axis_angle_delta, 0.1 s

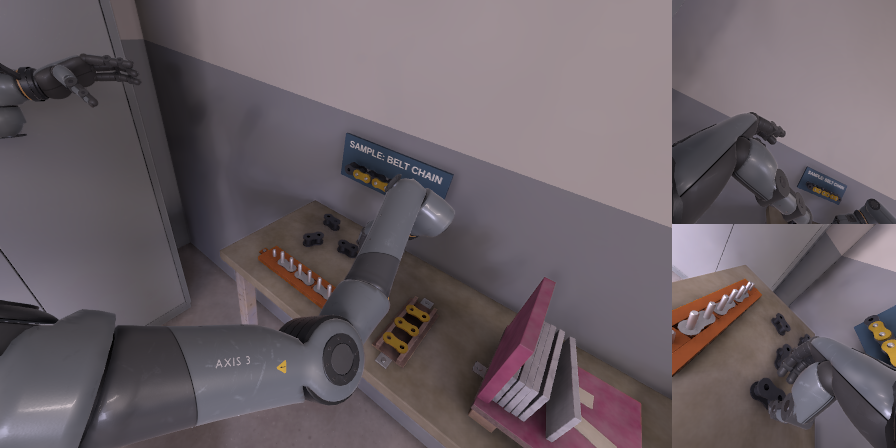R 624 -496 53, 12 -8 -99, 57 82 0, 35, tips 17 21 123, 26 73 124, 6 73 124, -13 40 67. L 628 126 365, -3 -98 -19, -92 10 -39, 96, tips 17 13 122, 29 -106 123, 6 -107 125, -18 -107 121. Base. Camera 33 -461 568, 80 10 -60, 20 -97 10

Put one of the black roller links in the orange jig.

right position: -0.1 0.0 -1.0; gripper: 3.5; thumb: 0.0 0.0 0.0; index: 0.0 0.0 0.0; middle: 0.0 0.0 0.0; ring: 0.0 0.0 0.0
left position: 0.0 0.0 0.0
